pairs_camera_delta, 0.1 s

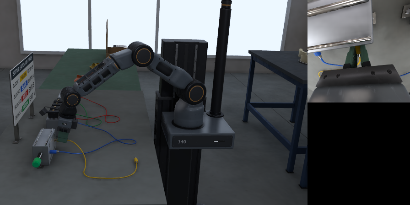R -383 151 1534, -24 93 29, -9 -32 94, 12. Base. Camera 699, 4 -95 -32

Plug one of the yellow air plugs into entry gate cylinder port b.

position x=-11 y=+0 z=-2 rotation rx=+0.0 ry=+0.0 rz=+0.0 grip=-12 | base forward=+0 left=+0 turn_left=+0.0
